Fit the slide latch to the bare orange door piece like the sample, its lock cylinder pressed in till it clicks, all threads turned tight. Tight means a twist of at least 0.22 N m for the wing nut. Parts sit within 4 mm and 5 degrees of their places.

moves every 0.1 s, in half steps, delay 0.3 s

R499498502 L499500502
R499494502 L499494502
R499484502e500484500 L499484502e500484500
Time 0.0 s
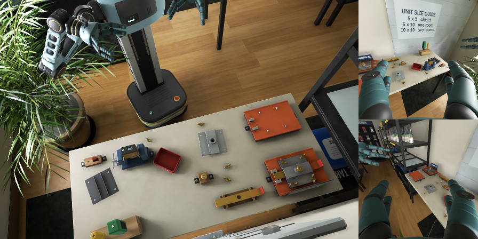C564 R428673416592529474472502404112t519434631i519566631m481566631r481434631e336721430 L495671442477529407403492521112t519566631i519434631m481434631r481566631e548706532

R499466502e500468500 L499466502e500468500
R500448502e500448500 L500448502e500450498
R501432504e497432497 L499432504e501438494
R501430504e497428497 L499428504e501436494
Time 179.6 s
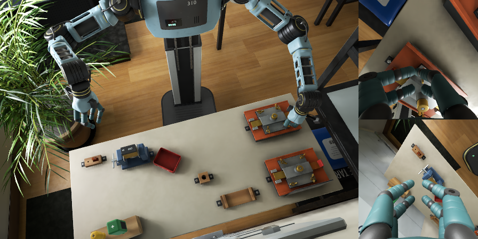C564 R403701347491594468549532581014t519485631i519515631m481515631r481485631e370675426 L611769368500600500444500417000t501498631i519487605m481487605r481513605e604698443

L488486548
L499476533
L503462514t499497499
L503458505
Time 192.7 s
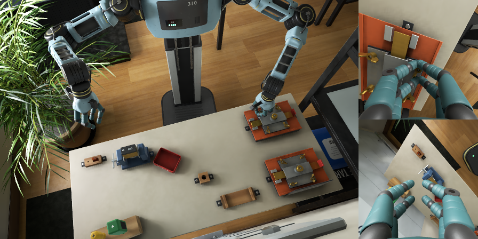C564 R403701347491594468549532581014t519485631i519515631m481515631r481485631e370675426 L580769388500600500450500586000t520503630i519493631m481497630r481507631e611692454

hold
hold
hold
L500500502500494500500
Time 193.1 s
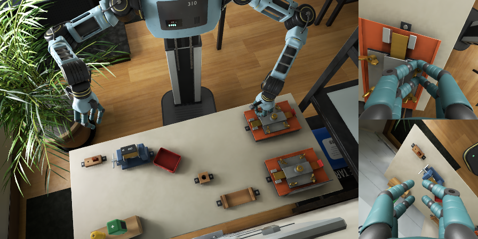C564 R403701347491594468549532581014t519485631i519515631m481515631r481485631e370675426 L580769388500600500452500588000t520503630i519493631m481497630r481507631e611692454

L500498502500456500500t499485491i500526484m500522485r500475484
L500494502500420500500t499497497i500512493m500508494r500488493
L500476502500422500500t500509500i500496499m500493500r500504499
L500452502500444500500t500512501i500491500m500489501r500509501
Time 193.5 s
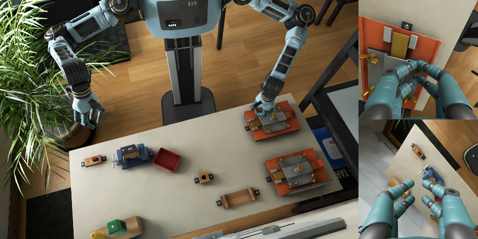C564 R403701347491594468549532581014t519485631i519515631m481515631r481485631e370675426 L580769388500600500449500586000t519503630i519493631m481497630r481507631e611692454

L507426496496452499500i500491501
L517412492493442497500
L527426485489420496500
L533448482487402497500
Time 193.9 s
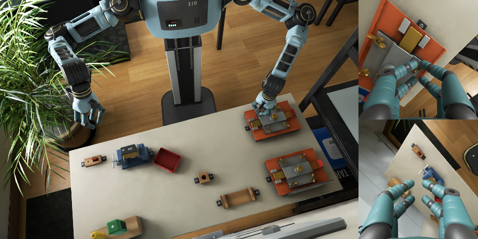C564 R403701347491594468549532581014t519485631i519515631m481515631r481485631e370675426 L580767387500600500423499564003t519510630i519491630m481492630r481509630e611691454

L536470479484392500500m500499500
L538482477482388502500
L538490477481386504500
L538492477481386506500
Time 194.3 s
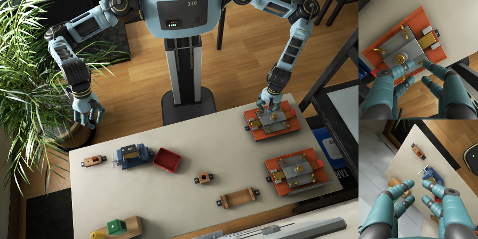C564 R403701347491594468549532581014t519485631i519515631m481515631r481485631e370675426 L584755385502600495403503524015t519516631i519485631m481485631r481515631e613686456

L538494477483386508500
L538494477486386509500
L538498477489386513500
L540500476493386516500
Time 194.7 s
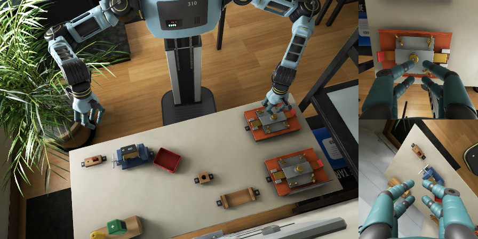C564 R403701347491594468549532581014t519485631i519515631m481515631r481485631e370675426 L590753381505599488407501464015t519516631i519485631m481485631r481515631e614685458

L540502476498386517500
L539504475502386518500
L537506475506386517500
L537508475508386517500
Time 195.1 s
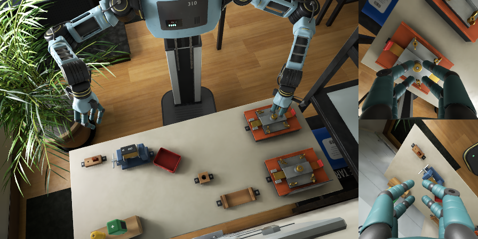C564 R403701347491594468549532581014t519485631i519515631m481515631r481485631e370675426 L596753377507599486444492417015t519516631i519485631m481485631r481515631e614686458

L537510475509386514500
L538516477509388512500
L532532480510400508500
L527548484508416506500
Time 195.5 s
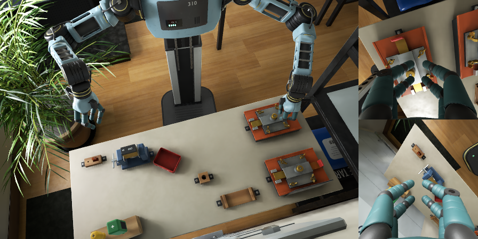C564 R403701347491594468549532581014t519485631i519515631m481515631r481485631e370675426 L602754373503600492503492400015t519516631i519485631m481485631r481515631e612690453

L516554490507444503500
L509548496
L502532500
hold
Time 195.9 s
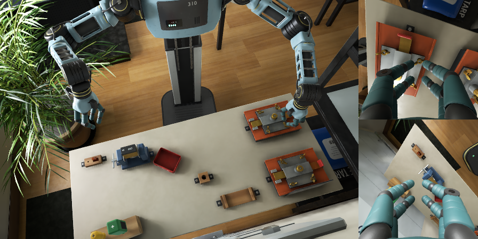C564 R403701347491594468549532581014t519485631i519515631m481515631r481485631e370675426 L607759369500600499553499415015t519516631i519485631m481485631r481515631e608695447

L499506502
hold
hold
L500500502
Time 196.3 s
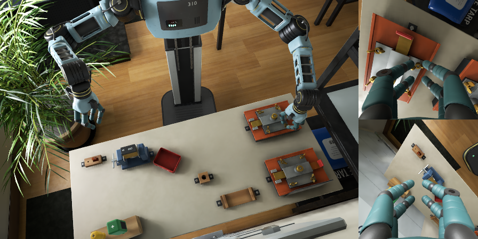C564 R403701347491594468549532581014t519485631i519515631m481515631r481485631e370675426 L608764369500600500560500420015t519516631i519485631m481485631r481515631e605698445

Lt500495500i500504500m500504500r500495500
L500506502498504500500
L499512502498508500500t500495500i500504500m500504500r500495500
L499520502500510500500t500495500i500504500m500505500r500495500
L499522502500510500500t500495500i500504500r500495500
L500522502t500495500i500504500m500505500r500495500
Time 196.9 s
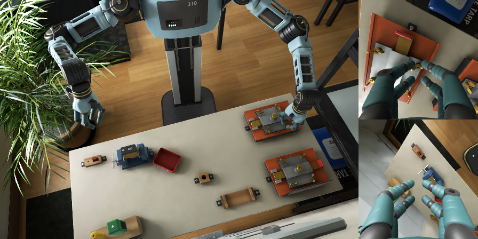C564 R403701347491594468549532581014t519485631i519515631m481515631r481485631e370675426 L608765369500600500560500420009t519512631i519487631m481487631r481512631e605698445

L500518502500510500500t500496500i500504500m500505500r500496500
L500510502500546500500i500505500
L500504502500588500500t500495498i500508497m500508497r500491496
L500500502500624500500t500493496i500511495m500510495r500488494
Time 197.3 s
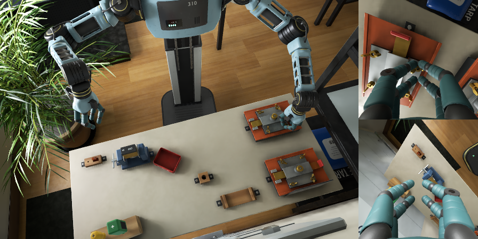C564 R403701347491594468549532581014t519485631i519515631m481515631r481485631e370675426 L608768369500600500556500417000t519507631i519491631m481491631r481507631e605699445

L499500504500640500500t500495498i500506497m500506497r500493497
L501500504500648500500m500505498
L501500504500646500500t500493497i500510495m500509496r500489495
L501500504500630500500t500486492i500522488m500520488r500477487
